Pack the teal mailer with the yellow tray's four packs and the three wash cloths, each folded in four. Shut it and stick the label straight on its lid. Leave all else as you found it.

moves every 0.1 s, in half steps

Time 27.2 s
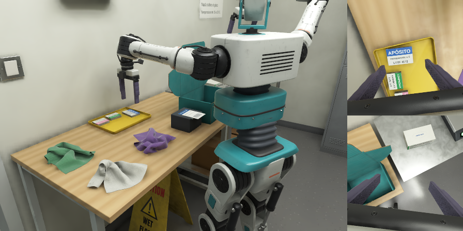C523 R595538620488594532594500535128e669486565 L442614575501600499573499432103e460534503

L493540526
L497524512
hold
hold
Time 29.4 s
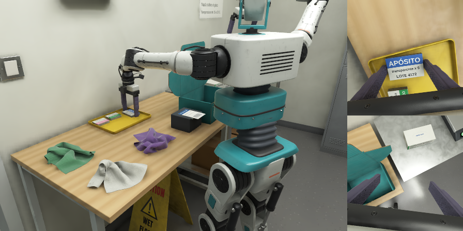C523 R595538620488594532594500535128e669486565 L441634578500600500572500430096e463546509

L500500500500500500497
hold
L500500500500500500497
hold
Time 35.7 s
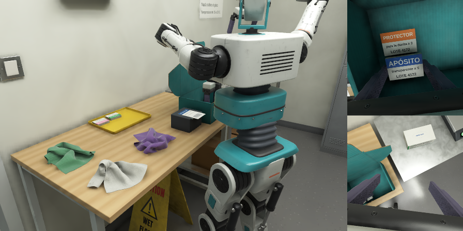C523 R595538620488594532594500535128e669486565 L553629566500600500557500582089e496524534

L500532500
L500522500
L500510500
hold
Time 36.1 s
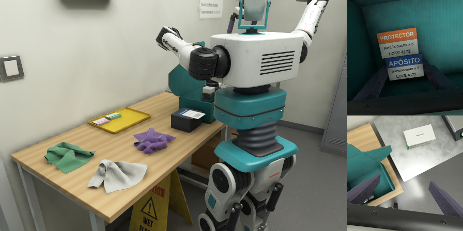C523 R595538620488594532594500535128e669486565 L553634566500600500557500582089e496528535

L500500500
L500500500
L500500500500500500512
hold
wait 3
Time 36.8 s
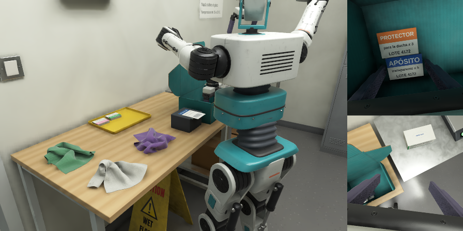C523 R595538620488594532594500535128e669486565 L553634566500600500557500582101e496528535

hold
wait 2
L500480500
L500456500
L498432501e490460485
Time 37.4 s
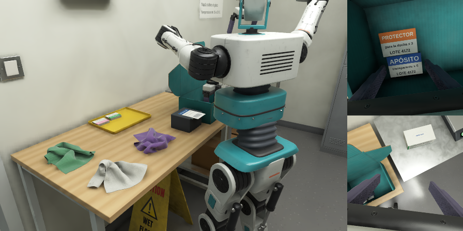C523 R595538621488594532594500535128e669486565 L553629566500600500557500582101e495525534

L498416501e491448479
L499408498e488448476
L495408494e486452473
L481416482
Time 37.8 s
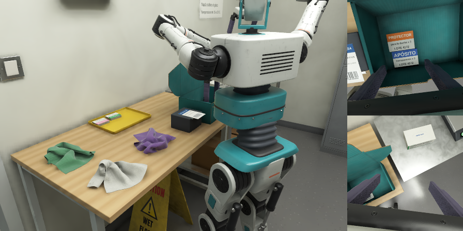C523 R595538621488594532594500535128e669486565 L552610565500600500557500582101e493514529

L465432466
L450456448
L440478435
L435490432e439486434
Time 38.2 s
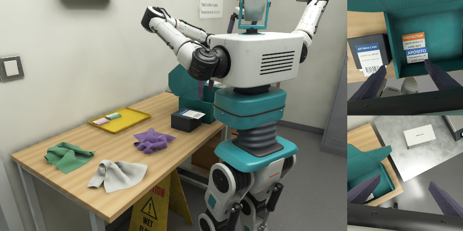C523 R595538620488594532594500535128e669486565 L544599557500600500557500582101e481508517

L435496432e442488428
L433496433
L430496435
L428496440
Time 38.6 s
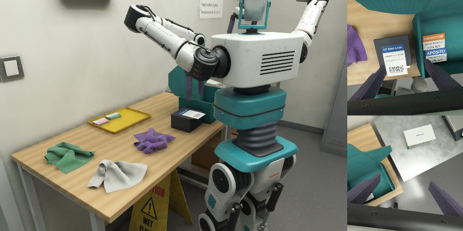C523 R595538620488594532594500535128e669486565 L527598540500600501557499582101e468507500

L427496444
L422496445e458520400
L422498447e465522395
L420498451
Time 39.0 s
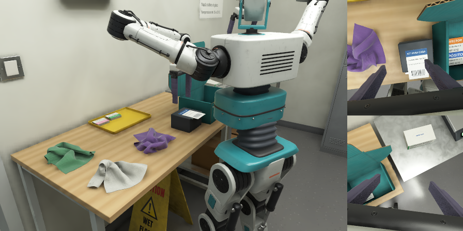C523 R595538621488594532594500535128e669486565 L512597530500600501557499582101e457512477

L416500460500502503497
L409504476501504504496
L407508493501504504500
L405510510501506504500
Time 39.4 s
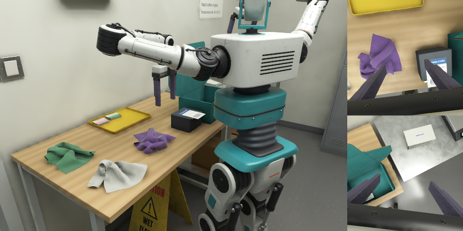C523 R595538620488594532594500535128e669486565 L493597522500600502558499581100e453523457

L404512521502508506497
L406514527503506507500e500510490
L409516530503506507497
L412514537502506506500
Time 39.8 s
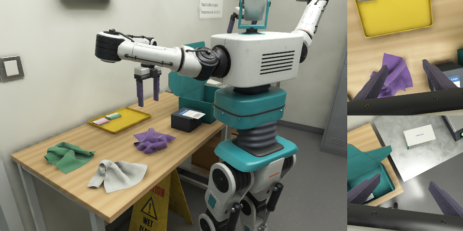C523 R595538620488594532594500535128e669486565 L471600528496600504563499578091e453526453

L414514543502506506497
L418514551502504506500
L423516557504504505497e498490545
L425516560504504505500
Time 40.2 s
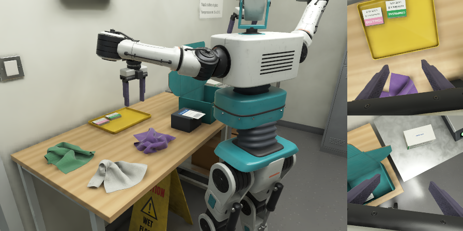C523 R595538620488594532594500535128e669486565 L453604539494600505566500575085e452526461

L425516560504504505497
L428516560504502505500
L426516562504502505500
L426518562504504505500e506504562
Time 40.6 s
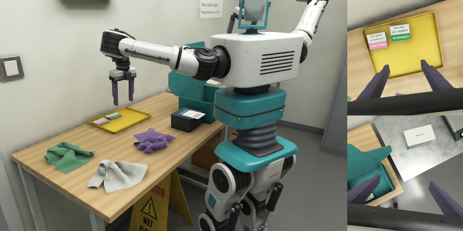C523 R595538620488594532594500535128e669486565 L438607550492599507568500574082e452526474

L429526559505504503500
L439542552
L449558541503500503500
L465556530
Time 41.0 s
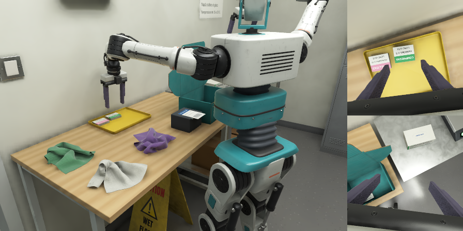C523 R595538620488594532594500535128e669486565 L423616562491599509569500572082e454532488

L481546518
L492526509
hold
hold
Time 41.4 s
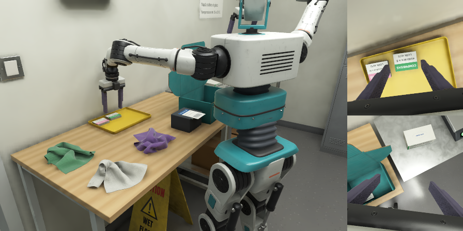C523 R595538620488594532594500535128e669486565 L420623564490599509569500572082e455536491

L501498502
hold
hold
L498512501
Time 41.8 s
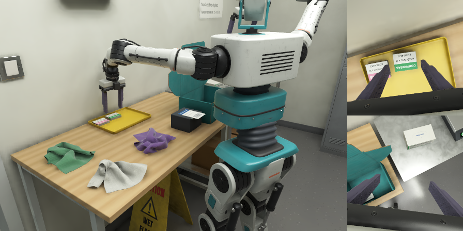C523 R595538620488594532594500535128e669486565 L420623565490599510569500572082e455536491

L497524503
L497536505
L498544507
L497540505
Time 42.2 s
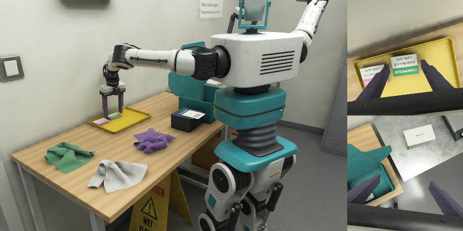C523 R595538621488594532594500535128e669486565 L419631566490599509569500572082e455540494

L497528503e506512513
L500514503e502504506
L498504501e500502500
Le502500499
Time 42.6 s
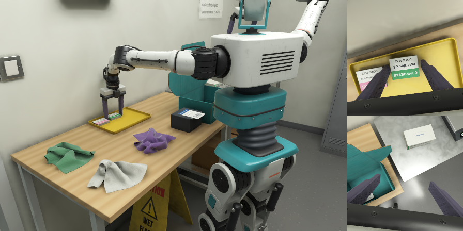C523 R595538620488594532594500535128e669486565 L419634566490599510569500572082e456542496

hold
L500500500500500500497
L500500500500500500496
hold
hold
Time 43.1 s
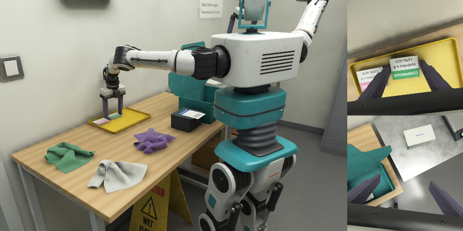C523 R595538620488594532594500535128e669486565 L419634566490599510569500572078e456542496

L500500500500500500497
hold
L500500500500500500497
hold
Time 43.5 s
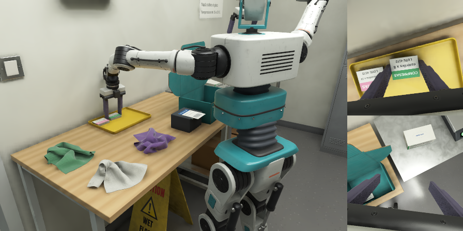C523 R595538620488594532594500535128e669486565 L419634566490599510569500572072e456542496

L500500500500500500497
hold
L500500500500500500497
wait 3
L503480497
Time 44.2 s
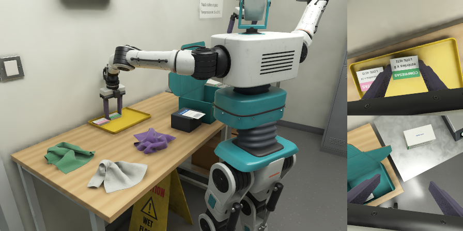C523 R595538620488594532594500535128e669486565 L419634566490599510569500572069e456542496

L507458497
L514436492
L523424484e491452463
L539432469e490448446
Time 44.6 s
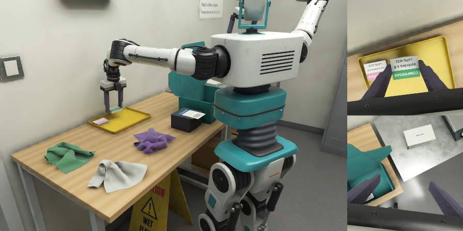C523 R595538621488594532594500535128e669486565 L422621564490599510569500572069e454534489

L557450457499498498500
L566464447499496498500
L569472445
L570474444499498498500e493500431
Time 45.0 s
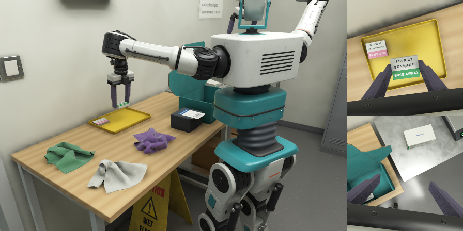C523 R595538620488594532594500535128e669486565 L435612553489599510568500573069e452527474

L570474444499496498500
L567476443
L569474445499498498500
L570474444499496498500
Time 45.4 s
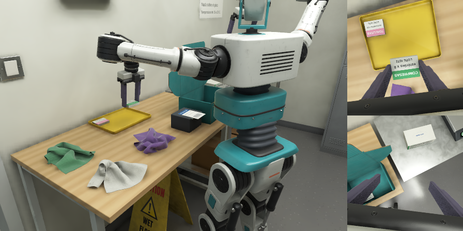C523 R595538620488594532594500535128e669486565 L451606541489599510566500575069e451528460

L571476445
L574478451499496498500
L579480457499494498500e505494478
L584482464499494498500
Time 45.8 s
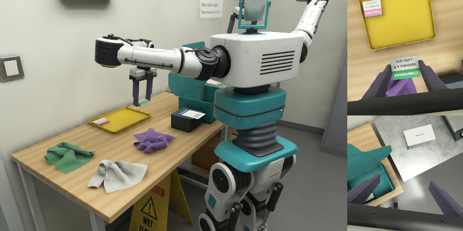C523 R595538620488594532594500535128e669486565 L465601531489599510564500577069e452529451

L587484471499494498500
L588486476499494498500
L589488480497492497500
L589490490499492498500
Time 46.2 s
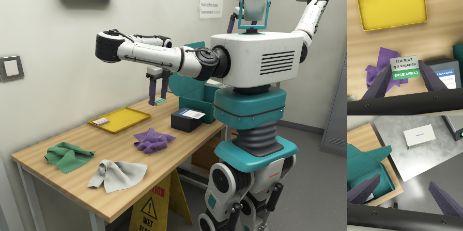C523 R595538620488594532594500535128e669486565 L486598524488599509559500580069e453525455

L589492503499494498500e506450575
L586496521e515446596
L583500539e524448609
L580502551e531460616
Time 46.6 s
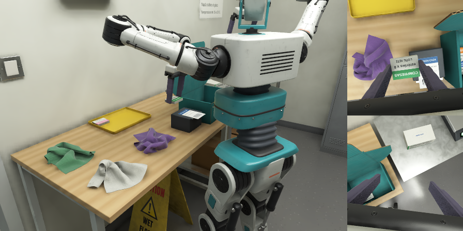C523 R595538620488594532594500535128e669486565 L505597527488599508557501582069e456514476

L575502558e540468611
L571504563e545480605
L568504566e549488596
L561504569
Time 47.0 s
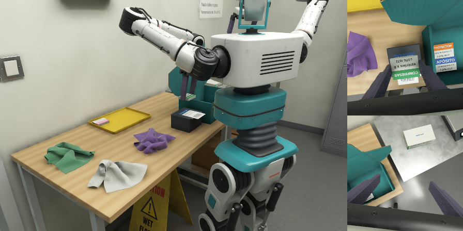C523 R595538620488594532594500535128e669486565 L521597540488599507557501582069e467508499

L556504573502500499500
L551504577
L548504579
L545506582
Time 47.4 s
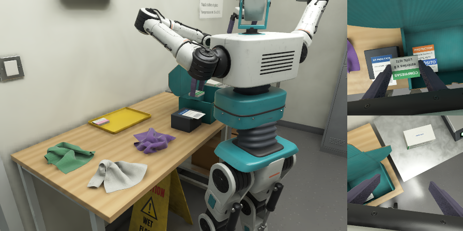C523 R595538620488594532594500535128e669486565 L533598557488599507557501582069e478510516

L541516577e551514554
L531540565
L519564549
L505582529
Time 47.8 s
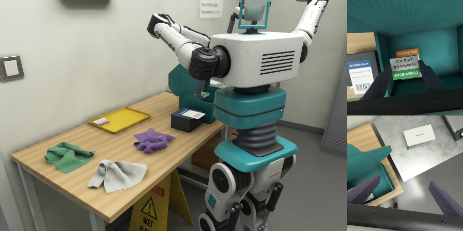C523 R595538620488594532594500535128e669486565 L540604570488599507557501582069e488516527

L496586514
L494572505e503534513
L494552502
L497526500
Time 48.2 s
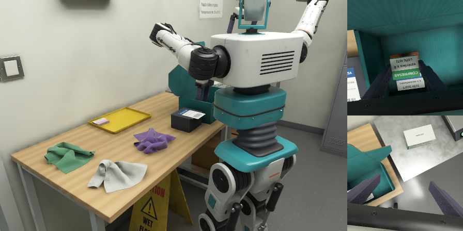C523 R595538620488594532594500535128e669486565 L540621573488599508557500582069e490524531

hold
L500500500
hold
L500502500
L500508500
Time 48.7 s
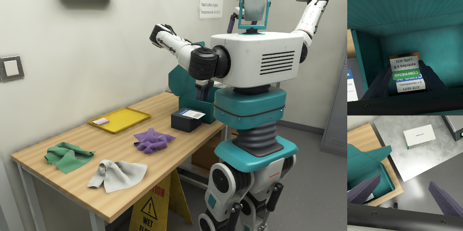C523 R595538620488594532594500535128e669486565 L539623573488599508557500582069e490525531

L500514500
L498522501
L496530501
L497526500
